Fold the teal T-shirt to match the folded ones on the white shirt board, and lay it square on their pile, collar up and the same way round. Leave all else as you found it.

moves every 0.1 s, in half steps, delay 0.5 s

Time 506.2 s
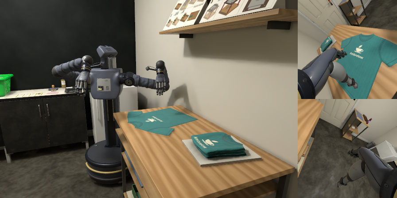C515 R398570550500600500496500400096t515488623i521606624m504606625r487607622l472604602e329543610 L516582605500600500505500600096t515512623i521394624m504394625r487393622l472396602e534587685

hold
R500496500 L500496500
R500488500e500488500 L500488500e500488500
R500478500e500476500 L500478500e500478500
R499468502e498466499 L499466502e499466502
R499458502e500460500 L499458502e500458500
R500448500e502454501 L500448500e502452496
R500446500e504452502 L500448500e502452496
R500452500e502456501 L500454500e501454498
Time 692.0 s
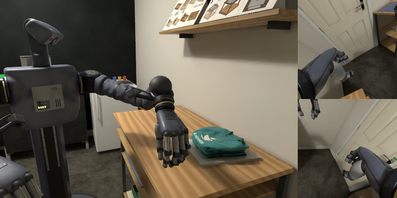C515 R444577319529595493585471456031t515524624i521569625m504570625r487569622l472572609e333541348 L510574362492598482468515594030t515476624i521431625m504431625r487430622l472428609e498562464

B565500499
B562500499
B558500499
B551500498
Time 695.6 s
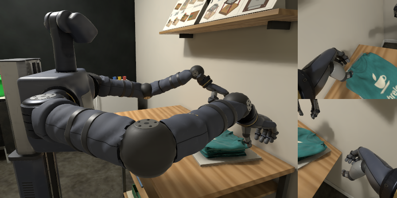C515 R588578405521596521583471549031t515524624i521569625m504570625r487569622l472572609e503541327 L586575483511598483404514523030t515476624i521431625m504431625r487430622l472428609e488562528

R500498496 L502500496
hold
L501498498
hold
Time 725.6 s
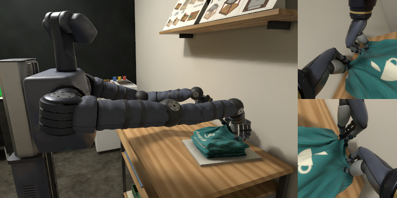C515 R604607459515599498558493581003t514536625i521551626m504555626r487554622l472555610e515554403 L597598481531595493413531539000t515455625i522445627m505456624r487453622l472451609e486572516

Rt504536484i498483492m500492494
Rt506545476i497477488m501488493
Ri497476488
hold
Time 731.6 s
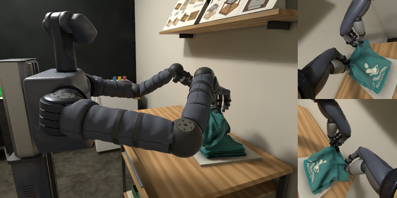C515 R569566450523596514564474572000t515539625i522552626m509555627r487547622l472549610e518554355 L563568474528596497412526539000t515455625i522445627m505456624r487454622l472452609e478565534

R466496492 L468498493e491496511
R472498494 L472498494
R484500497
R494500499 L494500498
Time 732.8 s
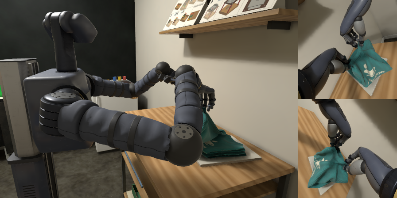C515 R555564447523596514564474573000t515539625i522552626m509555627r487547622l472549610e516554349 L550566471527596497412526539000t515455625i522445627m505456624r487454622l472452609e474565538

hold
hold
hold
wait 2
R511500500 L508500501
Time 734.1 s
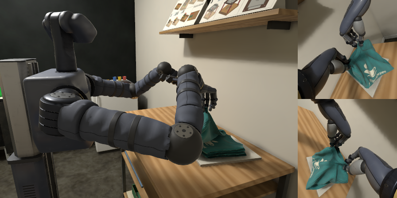C515 R559565448523596514564474573000t515539625i522552626m509555627r487547622l472549610e517554350 L553566471527596497412526539000t515455625i522445627m505456624r487454622l472452609e475565537

R542510509 L536510507
R544512510 L535510509
R545516511 L538510508
R545520511 L540512509
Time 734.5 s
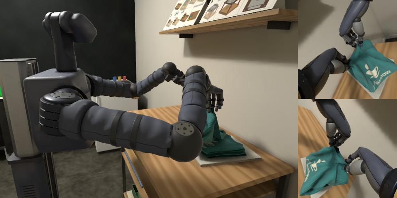C515 R567566450523596514564475573000t515539625i522552626m509555627r487547622l472549610e518554354 L560567473527596497412526539000t515455625i522445627m505456624r487454622l472452609e477565535

R545524511 L542514509
R547528512 L540518509
R545532511 L540520509
R544536510 L540524509
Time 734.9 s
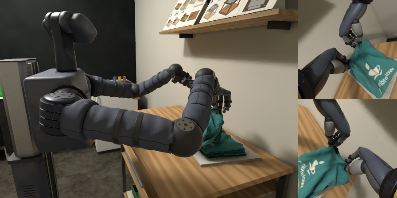C515 R578570453523596514564475573000t515539625i522552626m509555627r487547622l472549610e519554358 L569570475527596497412526539000t515455625i522445627m505456624r487454622l472452609e479565532

R544538510 L540526509
R542538509 L538530508
R542540509 L536530507
R540542509 L534530508
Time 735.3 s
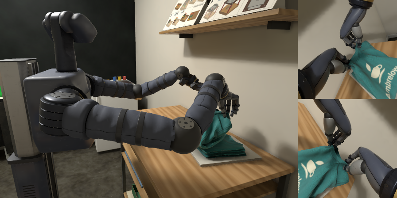C515 R587575455523596514564475573000t515539625i522552626m509555627r487547622l472549610e519556365 L577573477527596497412526539000t515455625i522445627m505456624r487454622l472452609e482565529

R536544507 L532530507
R530544506 L530532506
R522540505498498499500 L528532506
R514536504496498500500 L525532507
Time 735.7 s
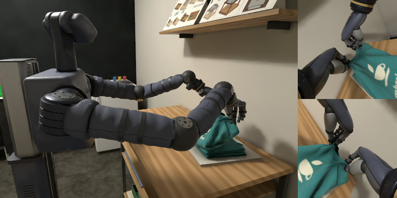C515 R596583457523596514564475573000t515539625i522552626m509555627r487547622l472549610e520558372 L585580478527596497412526539000t515455625i522445627m505456624r487454622l472452609e484566524

R507532503495498502500 L522532505
R505530504492496503500 L520532504
R507526503492496503500 L514530502
R506522502492496503500 L512526503
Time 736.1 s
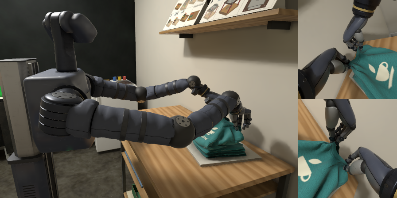C515 R602593458523596514563475573000t515539625i522552626m509555627r487547622l472549610e519560380 L592587480527596497412526539000t515455625i522445627m505456624r487454622l472452609e486567520

R504520502492496503500 L507524503498500499500
R501518503494496504500 L506522501
R501516503495496502500 L506522502498500499500
R500514500495498502500 L504518502
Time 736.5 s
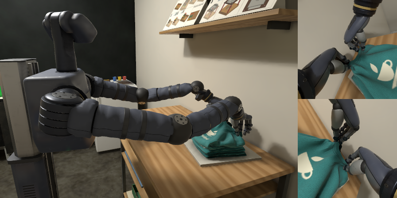C515 R604600459520598509562480576000t515539625i522552626m509555627r487547622l472549610e518560387 L596593481527596497412526539000t515455625i522445627m505456624r487454622l472452609e488568516

R500510500 L502512501
hold
hold
hold
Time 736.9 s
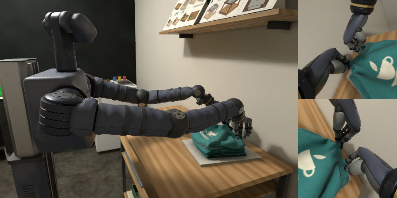C515 R604604459517598505560485579000t515539625i522552626m509554627r487547622l472549610e517559393 L598598481527596496412527539000t515455625i522445627m505456624r487454622l472452609e488570514

hold
hold
R501500498
hold
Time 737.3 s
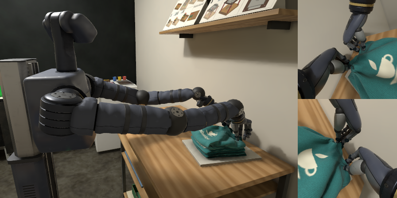C515 R604605459517598504560487579000t515539625i522552626m509554627r487547622l472549610e517558395 L598600481527596496412527539000t515455625i522445627m505456624r487454622l472452609e488570514

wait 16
Rt505541477i497476489m496486493
Rt503526487i498490496m496494496r499508501l499506501
Rt500498498i499508500m496510499r499521502l498518501
Rt500480500i500522500m498518500r498529501l500527500
Rt501477500i500524499m498516499r500520500l501521499
R500500500i500518498m499514499r502510498
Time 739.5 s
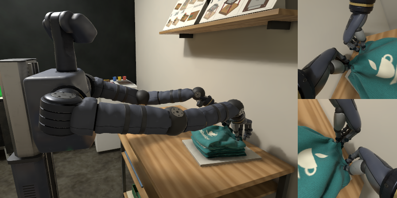C515 R605605459517598504560487579000t515539625i522552626m509554627r487547622l472549610e517558395 L598600481527596496412527539000t515455625i522445627m505456624r487454622l472452609e488570514

Rt500493499i500507499m499507499l501504499
Ri500501500m500503500r501501499
hold
hold
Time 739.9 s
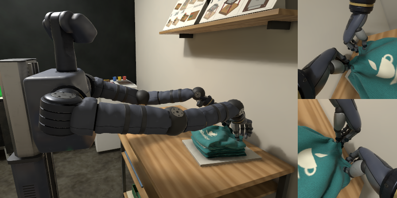C515 R605605459517598504560487579036t515521625i521573626m504571625r486575623l472575610e517558395 L598600481527596496412527539000t515455625i522445627m505456624r487454622l472452609e488570514

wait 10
R504486502
R508472501501498498500
R510462502500498496500
R508462501500500496500
R504460500502500496500
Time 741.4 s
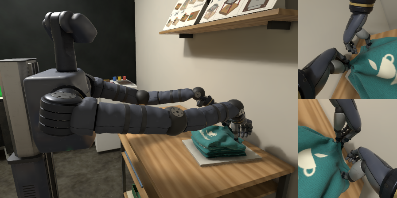C515 R605605459517598504560487579043t515518624i521576625m504575625r488576622l472577609e517558395 L598600481527596496412527539000t515455625i522445627m505456624r487454622l472452609e488570514

R502462496502498496500
R498464488499496497500
R496464479499496497500
R492466468499496497500e513498440
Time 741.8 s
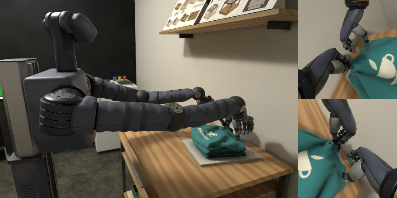C515 R606599459519598504559486579043t515518624i521576625m504575625r488576622l472577609e517554397 L598600481527596496412527539000t515455625i522445627m505456624r487454622l472452609e488570514

R488470458501496498500
R484474452501494498500
R481480448
R479484447498496499500
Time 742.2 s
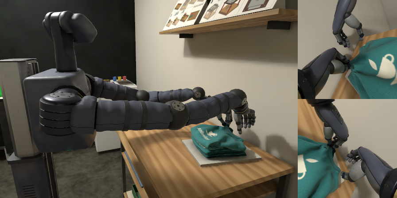C515 R607591458521598504557484580043t515518624i521576625m504575625r488576622l472577609e518553391 L598600481527596496412527539000t515455625i522445627m505456624r487454622l472452609e488570514

R477488447498496499500
R479492452500496500500
R482494457
R489498476500498500500
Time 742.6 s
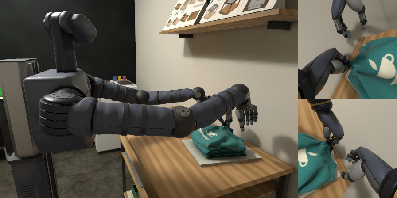C515 R604585449523597505554483582043t515518624i521576625m504575625r488576622l472577609e520554375 L598600481527596496412527539000t515455625i522445627m505456624r487454622l472452609e488570514

hold
hold
hold
hold
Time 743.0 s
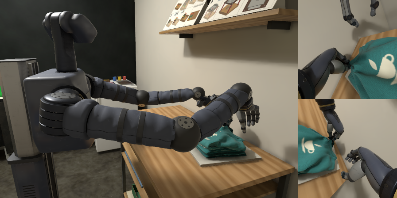C515 R600583438524597505552483584043t515518624i521576625m504575625r488576622l472577609e519557362 L598600481527596496412527539000t515455625i522445627m505456624r487454622l472452609e488570514

hold
L497490501498500499500
L497482503496500498500e496492514
L493474506494500499500
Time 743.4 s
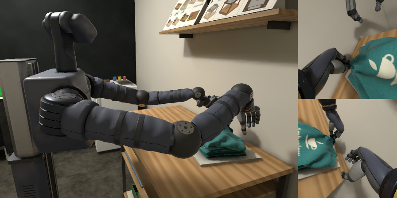C515 R599583436524597505551483584043t515518624i521576625m504575625r488576622l472577609e519557361 L598600481527596496412527539000t515455625i522445627m505456624r487454622l472452609e488570514

L491470505494502499500
L488466502494502498500
L486466503494502498500
L483464504494502499500
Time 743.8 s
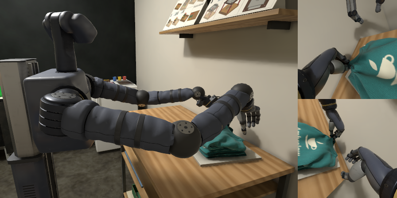C515 R599583436524597505551483584043t515518624i521576625m504575625r488576622l472577609e519557361 L598598481528596494412528538000t515455625i522445627m505456624r487454622l472452609e488570515

L480464502494502499500
L478464499494502499500
L477468497494502499500
L477470499494502499500
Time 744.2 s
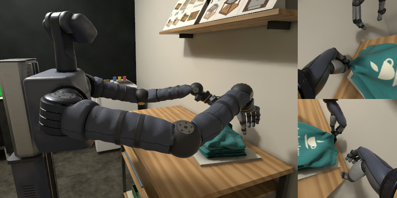C515 R599583436524597505551483584043t515518624i521576625m504575625r488576622l472577609e519557361 L595591482529595490413531538000t515455625i522445627m505456624r487454622l472452609e486569519

L476474496
L477478497496500498500
L482482497496500498500
L490490498
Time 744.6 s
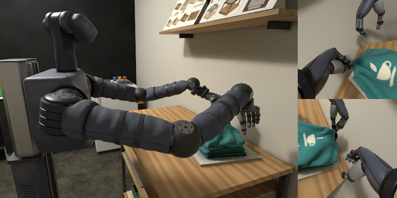C515 R599583436524597505551483584043t515518624i521576625m504575625r488576622l472577609e519557361 L591584482529594485414533538000t515455625i522445627m505456624r487454622l472452609e484568523

hold
hold
L500500500
hold
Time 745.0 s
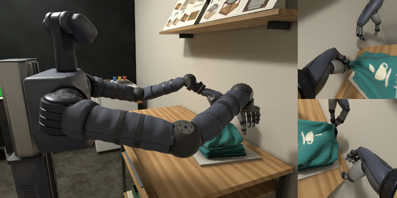C515 R599583436524597505551483584043t515518624i521576625m504575625r488576622l472577609e519557361 L586579481530594483414535537000t515455625i522445627m505456624r487454622l472452609e482569527

hold
R502498512502500501500t500492500i500508500m500508500r500508500l500509500
R504496521505502504500i500509500m500509500r500509500l501507500
R504496530507504505500
R505496533507504503500t500497500l500503500
R506498537507504503500
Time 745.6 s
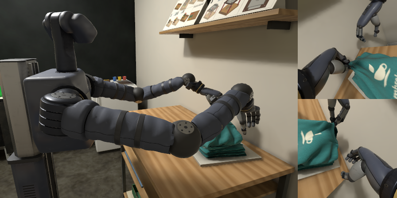C515 R599583436524597505551483584043t515518624i521576625m504575625r488576622l472577609e519557361 L586579481530594482414535538000t515455625i522445627m505456624r487454622l472452609e482569527

R506496537508504506500
R506498537508504506500
R504498537509506504500
R502498536511506505500
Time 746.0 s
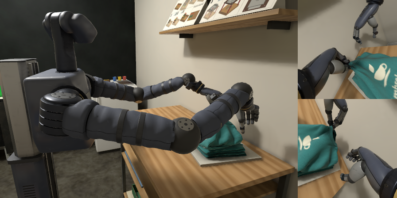C515 R600582443521597509554481582059t515510624i521584625m504584625r487585622l473586609e520556366 L586579481530594482414535537000t515455625i522445627m505456624r487454622l472452609e482569527

R503498534510506507500
R504500530510506507500
R503500529510504507500
R500502524508504506500
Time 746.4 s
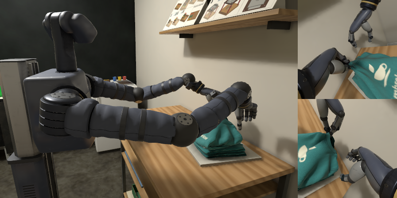C515 R601581451517597515558478578060t515510624i521584625m504584625r487585622l472587609e520556374 L586579481530594482414535537000t515455625i522445627m505456624r487454622l472452609e482569527

R500506520507504505500
R497518516503504503500
R494530515501502503500
R491540511499502502500e498514499
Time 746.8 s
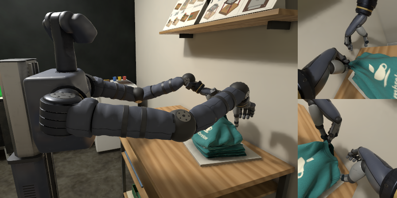C515 R601582458512597522562475575060t515510624i521584625m504584625r487585622l472587609e520555380 L586579481530594482414535538000t515455625i522445627m505456624r487454622l472452609e482569527

R490544509499502502500
R491538507501500503500
R491532505501500503500
R495518502
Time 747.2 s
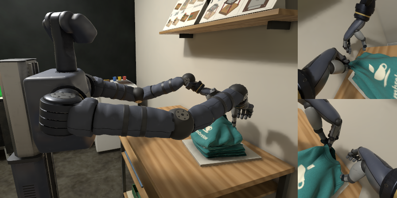C515 R601585461511597524564475573060t515510624i521584625m504584625r487585622l472587609e519557383 L586579481530594482414535538000t515455625i522445627m505456624r487454622l472452609e482569527

R497506501
hold
hold
hold
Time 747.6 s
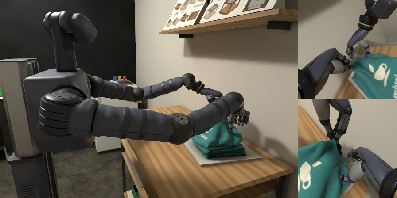C515 R599593463509597524565476572060t515510624i521584625m504584625r487585622l472587609e519560383 L586579481530594482414535538000t515455625i522445627m505456624r487454622l472452609e482569527

hold
R502500501493500506500t500507500i500495500m500495500r500495500l500496500
R501500503489500510500
R499500506489502510500i500495500m500495500r500495500l500496500
R498502504489502510500t500504500i500495500m500495500r500495500l500496500
R499500502492500508500t500503500i500495500m500495500r500495500l500496500
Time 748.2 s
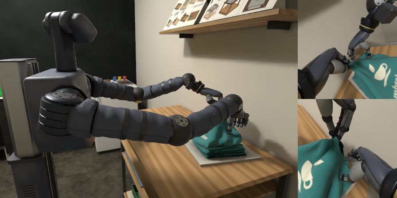C515 R598594463509597524565476572060t515510624i521584625m504584625r487585622l472587609e518561383 L586579481530594482414535538000t515455625i522445627m505456624r487454622l472452609e482569527

Rt500503500i500495500m500495500r500495500l500496500
Rt500503500i500495500m500495500r500495500l500496500
Rt500503500i500495500m500496500r500495500l500496500
Rt500503500i500495500m500496500r500495500l500496500
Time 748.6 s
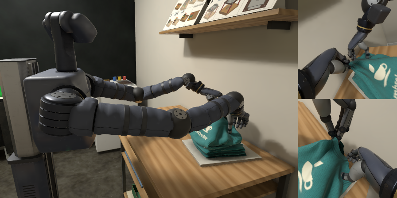C515 R598595463501599516567487573047t515516624i521579625m504578625r488579622l472582609e518555391 L586579481530594482414535537000t515455625i522445627m505456624r487454622l472452609e482569527

Rt500503500i500495500m500496500r500495500l500496500
Rt500503500i500495500m500496500r500495500l500496500
Rt500503500i500495500m500496500r500495500l500495500
Rt500504500i500495500m500496500r500495500l500495500
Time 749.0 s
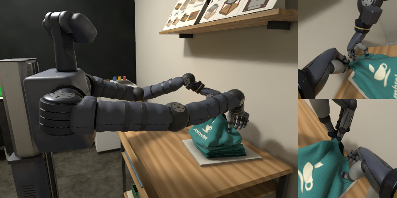C515 R598595464500599515567489573038t515519624i521573625m504572625r488573622l472577609e518554393 L586579481530594482414535538000t515455625i522445627m505456624r487454622l472452609e482569527

Ri500495500m500496500r500495500l500495500
Rt500504500i500495500m500496500r500495500l500494500
Rt500504500i500494500m500496500r500495500l501494500
Rt500504500i500494500m500495500r500495500l501494500
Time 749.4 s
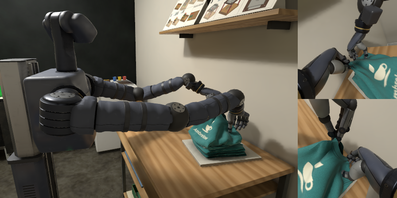C515 R598595464500599514567489573029t515523624i521567625m504568625r488567622l472572609e518554393 L586579481530594482414535538000t515455625i522445627m505456624r487454622l472452609e482569527

Rt500504500i500494500m500495500r500495500l500494500
Rt500504500i500494500m500495500r500495500l500494500
Rt500504500i500494499m500495500r500495500l500494500
Rt500504500i500493499m500495500r500495500l500494500
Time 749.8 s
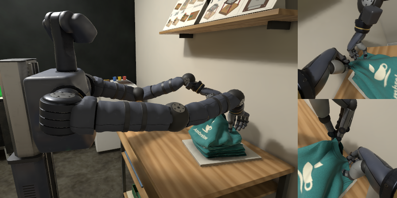C515 R598595464500599515567489573020t515527624i521561626m504563625r488561622l472565610e518554393 L586579481530594482414535538000t515455625i522445627m505456624r487454622l472452609e482569527

Rt500504500i500494499m500495500r500495500l500494500
Rt500505500m500495500r500495500l500494500
Rt500505500m500495500
Rt500506500m500495500
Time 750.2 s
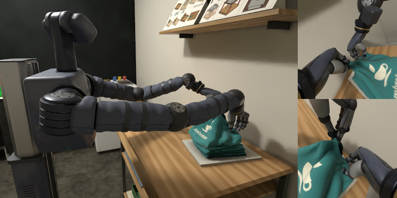C515 R598595463500599515567489573007t515532624i521552626m504556625r488554622l472557610e518554393 L586579481530594482414535538000t515455625i522445627m505456624r487454622l472452609e482569527

Rt500507499
Rt501512496i500494498m500497498
Rt503528489i498485494m501492496
R498498499t505540479i497478489m501488493
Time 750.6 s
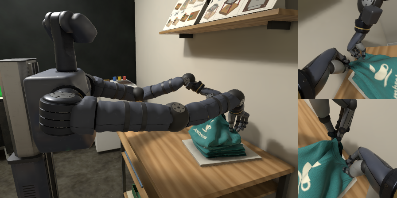C515 R598595463500599515567489573001t515534625i521549625m504551626r487549622l472550610e518554393 L586579481530594482414535538000t515455625i522445627m505456624r487454622l472452609e482569527

R497492497499500497500t505542477i495477488m501487492
R496488494500500496500i493479489 L499500497502500501500
R495484491501500494500i495478488 L500498496504500502500
R493480491501500494500i496477488 L500498496504498502500
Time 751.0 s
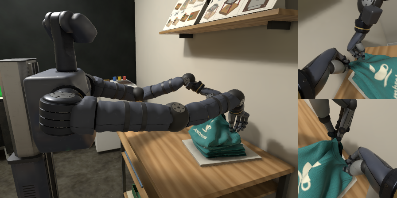C515 R598595463500599515567489573000t515536625i522550626m504549626r488547622l472549610e518554393 L586579481530594482414535538000t515455625i522445627m505456624r487454622l472452609e482569527

R491476490501500492500 L500500496504498500500
R490476489501500492500 L498500495506498501500
R490474489501500492500 L498498495506498501500
R490474489501500494500 L500498496506498502500
